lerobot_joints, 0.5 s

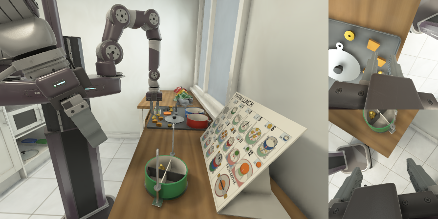R joints -13 31 20 85 31 43 -102, 485 -5 1120, -2 36 -93, 100 4 0, 94. L joints 87 20 53 109 -31 -2 -94, 77 430 963, 1 -1 -100, -61 -79 0, 24. Torso joints 871. Base. Camera 797 -52 1250, -75 58 -30, 61 79 1
{"right_j1.pos": -13.4, "right_j2.pos": 31.2, "right_j3.pos": 20.2, "right_j4.pos": 85.3, "right_j5.pos": 31.2, "right_j6.pos": 43.5, "right_j7.pos": -101.9, "right_grip.pos": 100, "left_j1.pos": 86.9, "left_j2.pos": 19.7, "left_j3.pos": 52.5, "left_j4.pos": 109.5, "left_j5.pos": -30.6, "left_j6.pos": -1.6, "left_j7.pos": -93.9, "left_grip.pos": 26, "t1.pos": 870.8, "forward.pos": 0.0, "left.pos": 0.0, "turn_left.pos": 0.0}

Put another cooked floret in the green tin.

{"right_j1.pos": -13.3, "right_j2.pos": 31.2, "right_j3.pos": 20.2, "right_j4.pos": 85.3, "right_j5.pos": 31.1, "right_j6.pos": 43.5, "right_j7.pos": -101.9, "right_grip.pos": 100, "left_j1.pos": 103.9, "left_j2.pos": 45.4, "left_j3.pos": 18.6, "left_j4.pos": 115.9, "left_j5.pos": -40.1, "left_j6.pos": 0.0, "left_j7.pos": -102.4, "left_grip.pos": 26, "t1.pos": 870.9, "forward.pos": 0.1, "left.pos": -0.1, "turn_left.pos": 0.0}
